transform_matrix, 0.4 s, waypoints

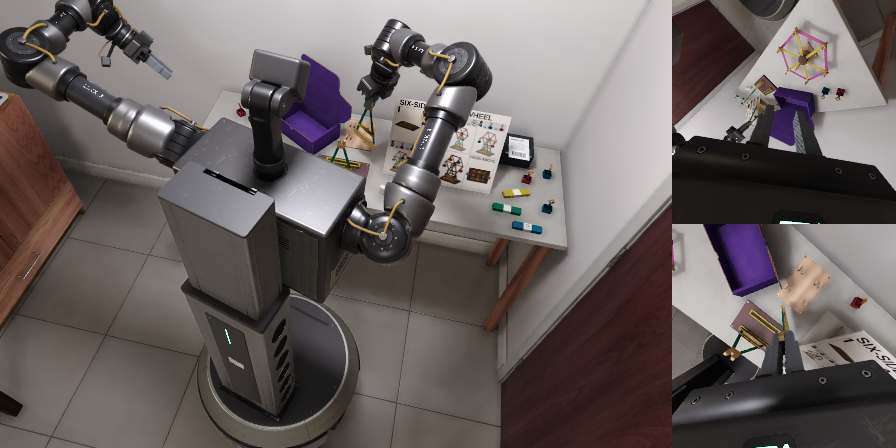R 573 6 233, 11 24 -96, 92 -40 1, 6. L 329 535 293, 22 -67 -71, 69 62 -37, 28. Base. Camera -501 -404 1174, 54 25 -80, 47 -88 5
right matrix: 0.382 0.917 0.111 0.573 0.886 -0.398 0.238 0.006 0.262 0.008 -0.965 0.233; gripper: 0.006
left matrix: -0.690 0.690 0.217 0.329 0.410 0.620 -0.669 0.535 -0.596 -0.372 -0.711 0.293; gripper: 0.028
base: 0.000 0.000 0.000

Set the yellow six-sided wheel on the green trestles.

right matrix: -0.093 0.995 -0.029 0.523 0.962 0.097 0.256 0.036 0.258 -0.004 -0.966 0.215; gripper: 0.000
left matrix: -0.424 0.862 0.278 0.319 0.210 0.392 -0.896 0.537 -0.881 -0.322 -0.347 0.232
